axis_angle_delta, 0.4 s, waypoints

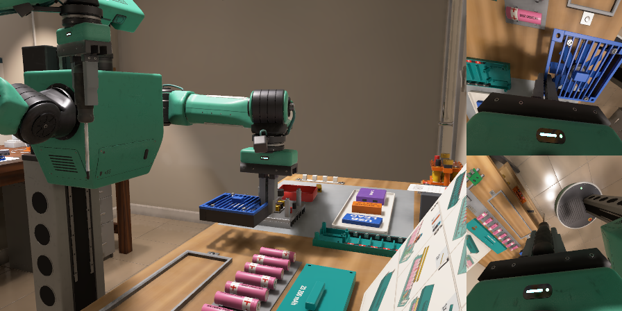R 333 -328 304, -1 0 -100, -95 32 1, 29. L 585 -88 75, 0 0 -100, -100 -1 0, 4. Base. Camera 877 -852 309, -43 89 -15, 90 44 -1

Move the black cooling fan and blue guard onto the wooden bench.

right position: 0.0 0.1 0.1; gripper: 0.0
left position: 0.0 0.0 -4.9; rotation: -0.98 0.13 -0.17 0.3; gripper: 0.0
base: 0.0 0.0 0.0
